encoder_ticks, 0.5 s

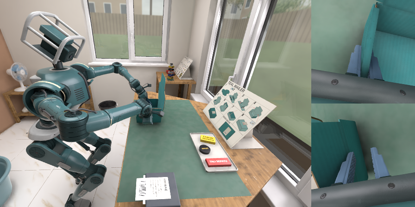R joints 96 52 -102 97 -68 46 -136, 540 -143 856, 27 59 -77, -5 -78 -62, 30. L joints 94 42 -106 104 -123 59 -108, 569 160 811, 58 -8 -81, -6 -100 5, 9. Torso joints 260. Base. Camera 460 -865 1329, 13 89 -44, 99 -13 3
3141,2634,892,3147,1271,2573,501,30,3122,2530,846,3236,645,2719,816,9,260,0,0,2048

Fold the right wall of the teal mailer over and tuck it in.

3217,2546,790,3319,681,2510,1121,50,3127,2512,840,3236,632,2744,825,0,260,0,0,2048
